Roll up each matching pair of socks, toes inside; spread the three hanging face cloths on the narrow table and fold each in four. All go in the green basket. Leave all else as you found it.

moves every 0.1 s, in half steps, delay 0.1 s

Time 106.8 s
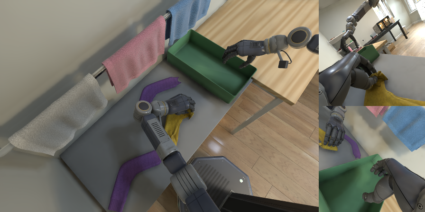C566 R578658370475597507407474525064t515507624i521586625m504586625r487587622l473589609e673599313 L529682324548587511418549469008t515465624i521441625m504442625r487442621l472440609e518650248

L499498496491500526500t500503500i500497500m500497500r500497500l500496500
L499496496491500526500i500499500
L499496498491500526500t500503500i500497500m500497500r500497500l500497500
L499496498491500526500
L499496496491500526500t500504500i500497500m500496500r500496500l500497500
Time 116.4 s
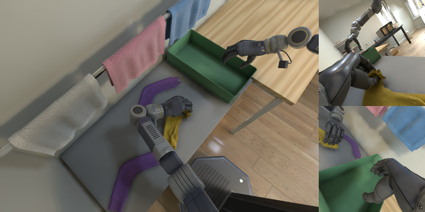C566 R578658370475597507407474525064t515507624i521586625m504586625r487587622l473589609e673599313 L525682323553584513422554470015t515467624i521437626m504438626r488439622l472437609e516649248

L498494497489500530500t500504500i500498500m500498500r500495500l500495500
L498494497490500531500t500505500i500496500m500496500r500495500l500494500
L497494495488500532500t500503500i500498500l500496500
L495494496488500532500t500504500i500496500m500496500r500496500l500496500
L495494496488500532500
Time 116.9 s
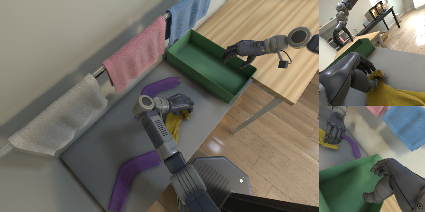C566 R578658370475597507407474525064t515507624i521586625m504586625r487587622l473589609e673599313 L523681322525597502410524465026t515473624i521433626m504433626r488432622l472430609e517650248

L498494497490500531500t500503500i500497500m500497500r500497500l500497500
L498494497490500531500r500499500l500498500
L502492499488500532500m500499500
L507490500490500531500t500499500i500502500m500502500r500502500l500502500
L513486501489500527500
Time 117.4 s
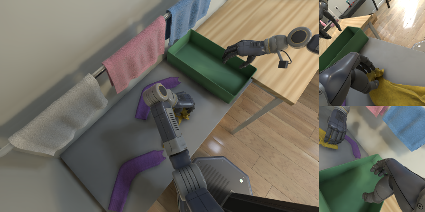C566 R578658370475597507407474525064t515507624i521586625m504586625r487587622l473589609e673599313 L522680322498600492407495464030t515476624i521431626m504431626r488431622l472428609e518648250

L517484503492500520500t500498500m500501500r500503500l501503500
L519492504498500504500t500499500m500499500r500501500l501501500
L519504504505500489500t500502500i500497500m500497500r500498500l500498500
L517510503t500504500i500496500m500496500r500495500l500495500
L514510503501500502500
